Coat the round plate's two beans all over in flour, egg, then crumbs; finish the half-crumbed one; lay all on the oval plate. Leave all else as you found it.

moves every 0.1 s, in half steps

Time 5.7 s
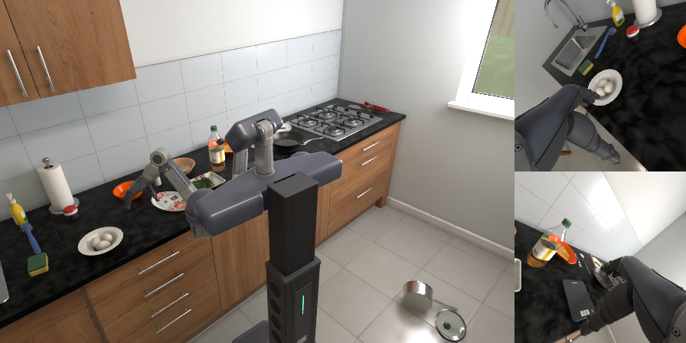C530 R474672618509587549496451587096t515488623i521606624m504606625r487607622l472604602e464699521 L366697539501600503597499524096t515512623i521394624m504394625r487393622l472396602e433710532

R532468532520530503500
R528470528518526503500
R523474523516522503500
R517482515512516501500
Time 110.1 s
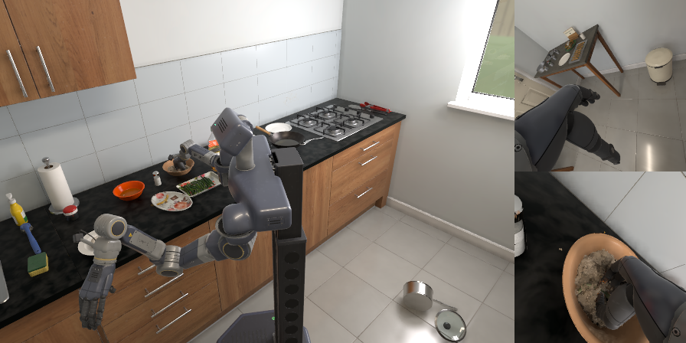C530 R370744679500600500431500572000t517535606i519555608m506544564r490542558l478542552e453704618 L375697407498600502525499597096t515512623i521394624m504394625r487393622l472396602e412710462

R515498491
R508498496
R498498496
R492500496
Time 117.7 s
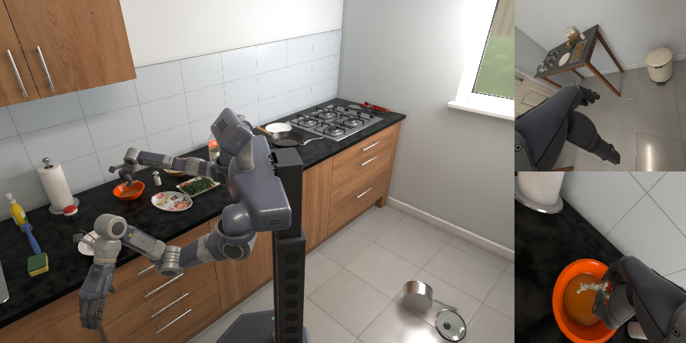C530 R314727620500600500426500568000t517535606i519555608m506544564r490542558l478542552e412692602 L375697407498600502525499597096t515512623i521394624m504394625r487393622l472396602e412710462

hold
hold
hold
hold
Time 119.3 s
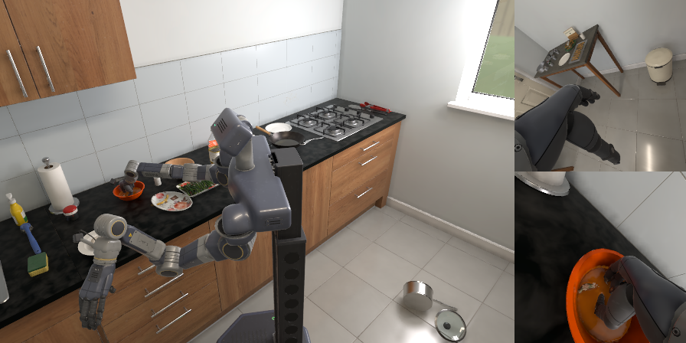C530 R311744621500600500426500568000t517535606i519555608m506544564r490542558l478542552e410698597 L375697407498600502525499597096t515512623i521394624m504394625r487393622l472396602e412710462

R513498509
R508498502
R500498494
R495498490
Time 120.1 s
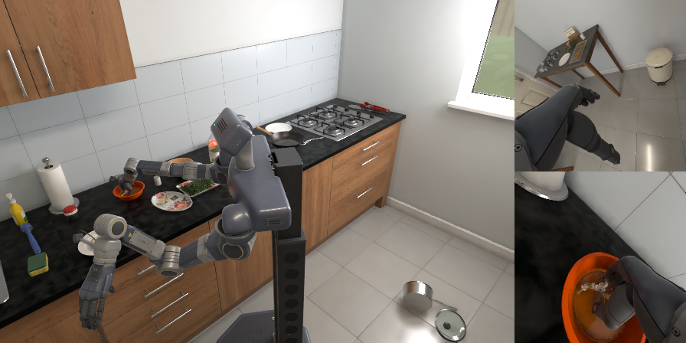C530 R311740621500600500426500568000t517535606i519555608m506544564r490542558l478542552e410695599 L375697408498600502525499597096t515512623i521394624m504394625r487393622l472396602e412710462

R504428498
R506414498502504506500
R512408497505508512500
R518404499505514520500e522482527
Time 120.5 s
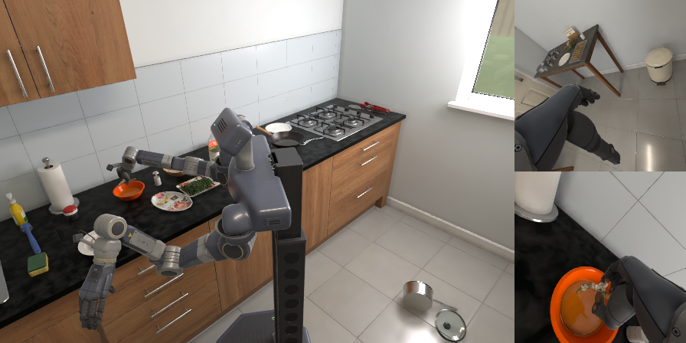C530 R312721621493600502430494571000t517535606i519555608m506544564r490542558l478542552e411691602 L375697407498600502525499597096t515512623i521394624m504394625r487393622l472396602e412710462

R522402499506518526500e526486529
R522402499508518528500e526488525
R522404497508518530500e517486519
R522404497508518530500
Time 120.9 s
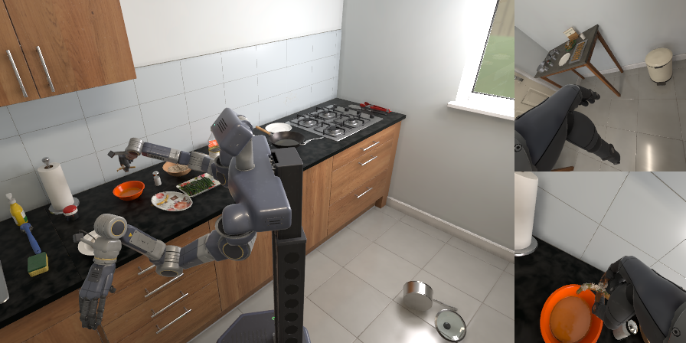C530 R316700621472595510444475579000t517535606i519555608m506544564r490542558l478542552e417688608 L375697407498600502525499597096t515512623i521394624m504394625r487393622l472396602e412710462

R522402499508520528500
R520404499508520528500
R520406497508518528500e504476508
R520408497508518528500
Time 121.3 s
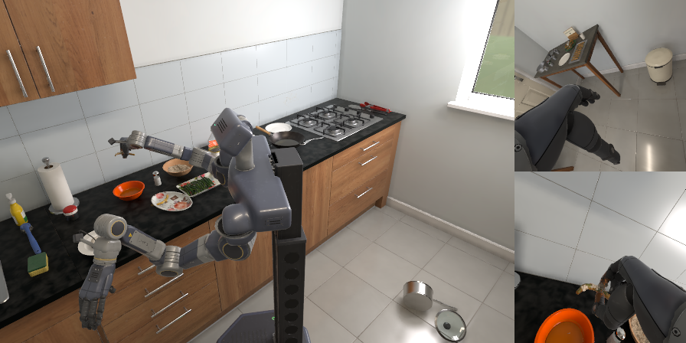C530 R319679622455587521463460584000t517535606i519555608m506544564r490542558l478542552e419684610 L375697407498600502525499597096t515512623i521394624m504394625r487393622l472396602e412710462

R520414497506516526500
R516432497505512520500
R510454497505510514500
R506476498
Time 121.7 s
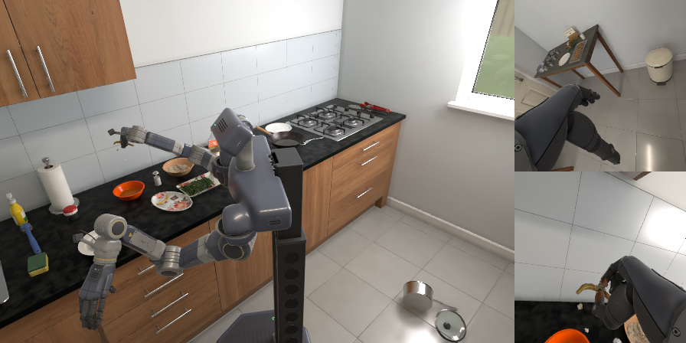C530 R321665622445579528476453585000t517535606i519555608m506544564r490542558l478542552e418680610 L375697407498600502525499597096t515512623i521394624m504394625r487393622l472396602e412710462

R504492498
hold
hold
hold
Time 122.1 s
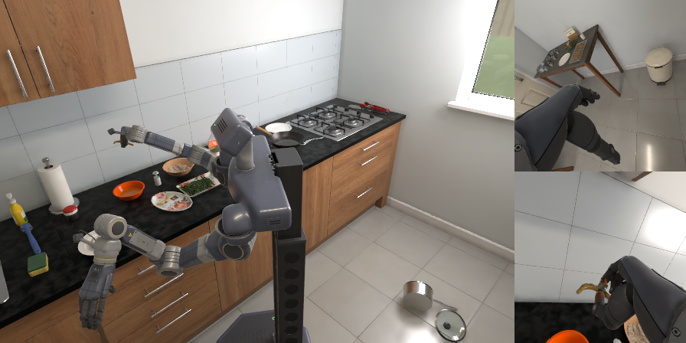C530 R321665622446579528476453585000t517535606i519555608m506544564r490542558l478542552e418680610 L375697408498600502525499597096t515512623i521394624m504394625r487393622l472396602e412710462

R502498498500500502500 B498498499
B494492496
B488483492
R508500508 B481475488
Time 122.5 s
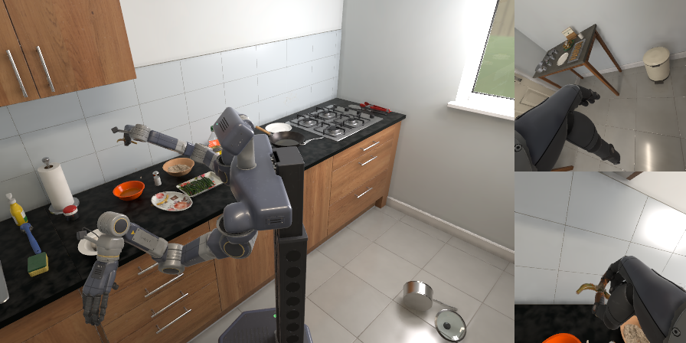C530 R325665628446579530478453585000t517535606i519555608m506544564r490542558l478542552e421680615 L376698413498600503526498597096t515512623i521394624m504394625r487393622l472396602e414710467

B475467485
B471461481
B467456479
B463452477
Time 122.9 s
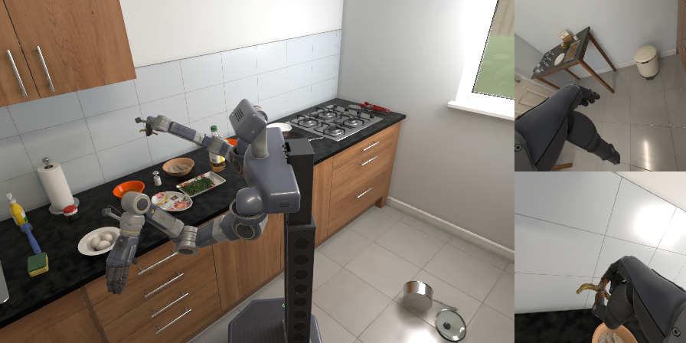C530 R346665659447579532483453587000t517535606i519555608m506544564r490542558l478542552e439680636 L383697441498600502532499595096t515512623i521394624m504394625r487393622l472396602e423710489

B461449475
B460448474
B459448474
B460448475
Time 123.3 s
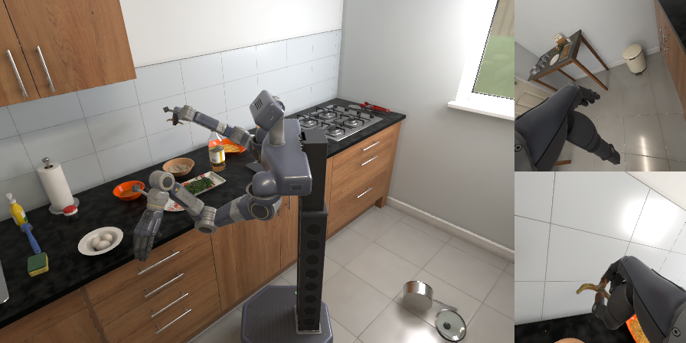C530 R374666695450579536490453588000t517535606i519555608m506544564r490542558l478542552e464680664 L394697474498600502539499592096t515512623i521394624m504394625r487393622l472396602e437710519

B462450476
B464454477
B468459479
B473464483
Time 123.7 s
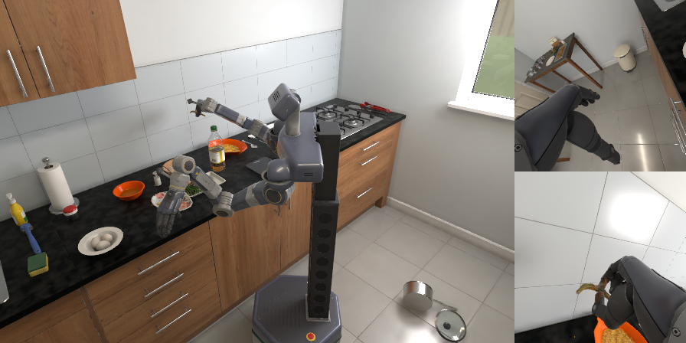C530 R401666723452579539496453588000t517535606i519555608m506544564r490542558l478542552e489680688 L405697502498600502545499589096t515512623i521394624m504394625r487393622l472396602e452710545

B478470486
B483478489
B490486493
B496494497
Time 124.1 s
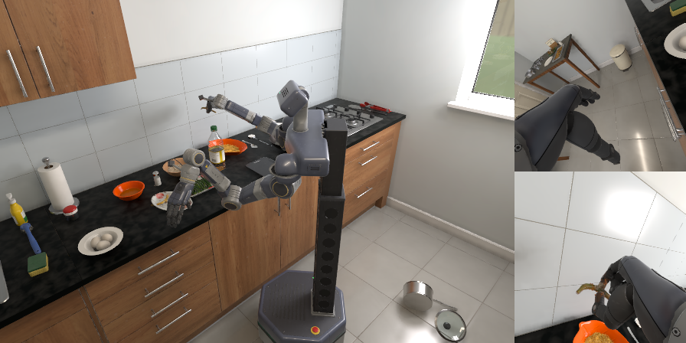C530 R412665735454579541498453588000t517535606i519555608m506544564r490542558l478542552e502680699 L411697514498600502548499588096t515512623i521394624m504394625r487393622l472396602e460710557

hold
hold
hold
hold
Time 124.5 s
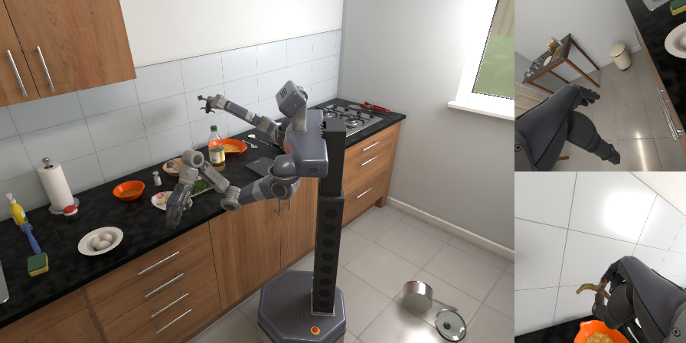C530 R411665734454579541498453588000t517535606i519555608m506544564r490542558l478542552e502680699 L410698513499600503548498588096t515512623i521394624m504394625r487393622l472396602e460710557

hold
hold
hold
hold
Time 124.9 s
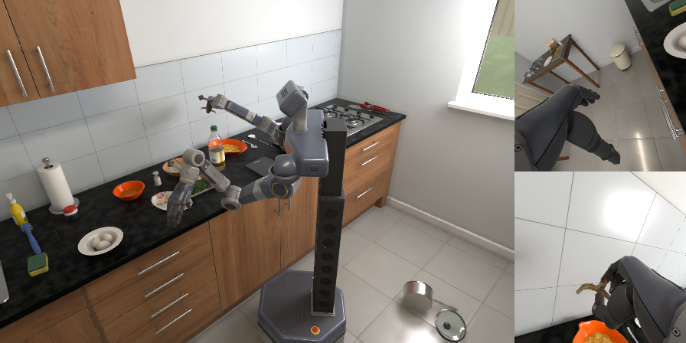C530 R412666735454579541498453588000t517535606i519555608m506544564r490542558l478542552e503680699 L410697514498600502548499588096t515512623i521394624m504394625r487393622l472396602e460710558

hold
hold
hold
R506508504493498490500
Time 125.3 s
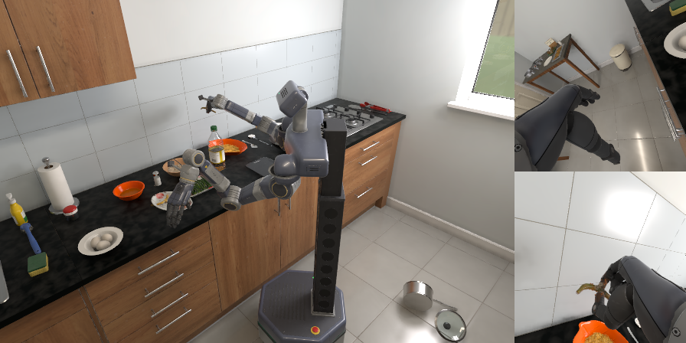C530 R412666735454579540498454589000t517535606i519555608m506544564r490542558l478542552e503680699 L411697514498600502548499588096t515512623i521394624m504394625r487393622l472396602e460710558

R508518508487496481500
R511522511482496475500
R511524513480494473500
R511528513478494473500
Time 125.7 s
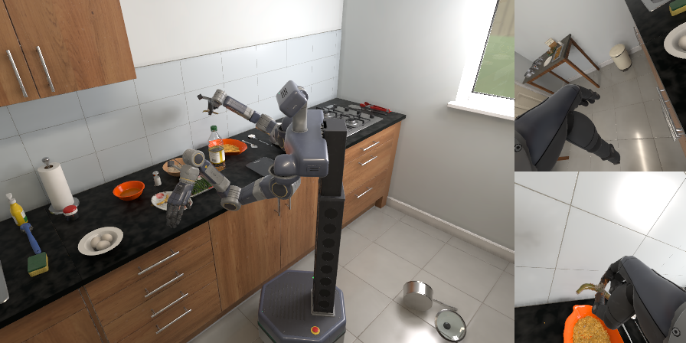C530 R414672738470591527487468594000t517535606i519555608m506544564r490542558l478542552e501677699 L410697514498600502548499588096t515512623i521394624m504394625r487393622l472396602e460710558

R513534513480494473500
R517546517482492473500
R521560521482490475500e500504500
R524574525487488481500e514520505
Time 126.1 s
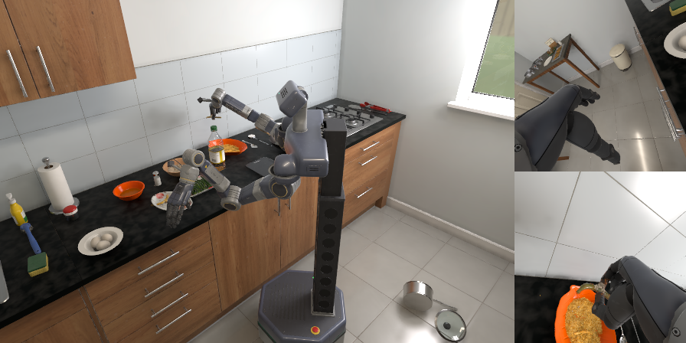C530 R418684742487598512476485596000t517535606i519555608m506544564r490542558l478542552e500676698 L410697514498600502548499588096t515512623i521394624m504394625r487393622l472396602e460710558

R528584526493488486500e529538508
R530588526498488492500
R528588524500488496500
R527590522498488496500
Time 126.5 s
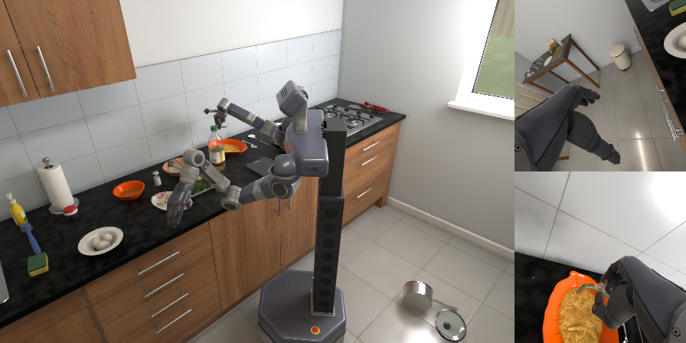C530 R424705748492599509466489593000t517535606i519555608m506544564r490542558l478542552e507686700 L411697514498600502548499588096t515512623i521394624m504394625r487393622l472396602e460710558

R525590521496488494500
R521586521492488492500e518532497
R519580519489490491500
R517560515492492492500
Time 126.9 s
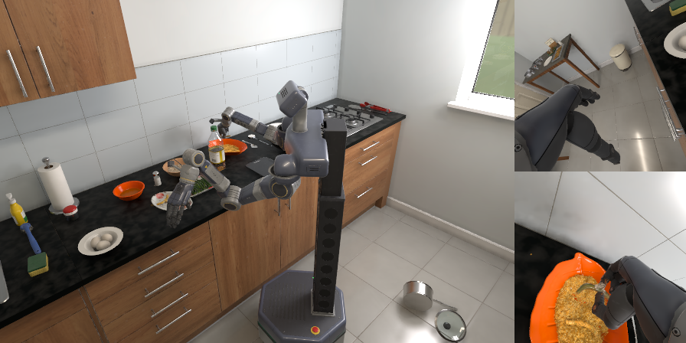C530 R429723752498600501458498591000t517535606i519555608m506544564r490542558l478542552e512695699 L410697514498600502548499588096t515512623i521394624m504394625r487393622l472396602e460710557

R513540509496496494500
R506518504
hold
hold
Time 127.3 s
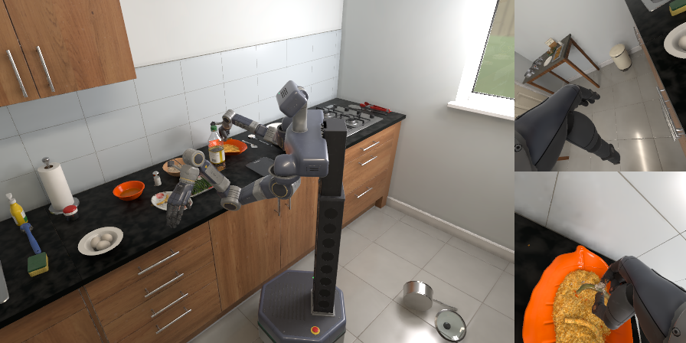C530 R430727753500600500457500590000t517535606i519555608m506544564r490542558l478542552e512696698 L410697514498600502548499588096t515512623i521394624m504394625r487393622l472396602e460710557

hold
hold
hold
R504496498
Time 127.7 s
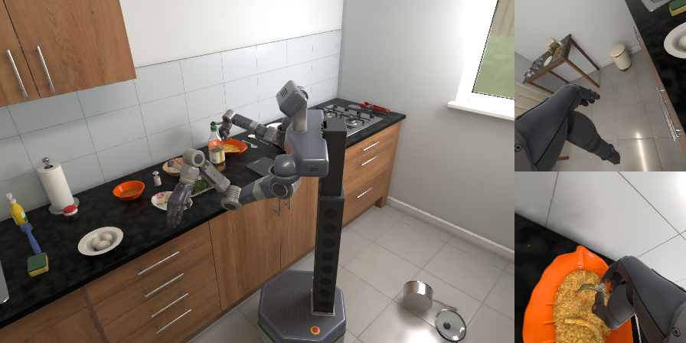C530 R430727753500600500457500590000t517535606i519555608m506544564r490542558l478542552e512696698 L410697514498600502548499588096t515512623i521394624m504394625r487393622l472396602e460710557

hold
R502496498
hold
hold
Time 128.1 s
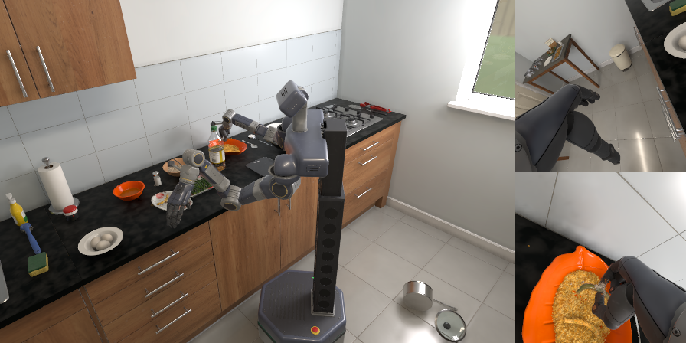C530 R430727753500600500457500590000t517535606i519555608m506544564r490542558l478542552e512696698 L410697514498600502548499588096t515512623i521394624m504394625r487393622l472396602e460710557

hold
hold
hold
hold
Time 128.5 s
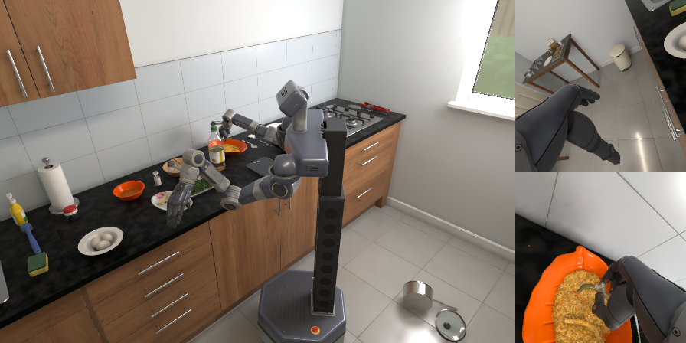C530 R430727753500600500457500590000t517535606i519555608m506544564r490542558l478542552e512696698 L410697514498600502548499588096t515512623i521394624m504394625r487393622l472396602e460710557

hold
R494514502
R486532507
R479546511
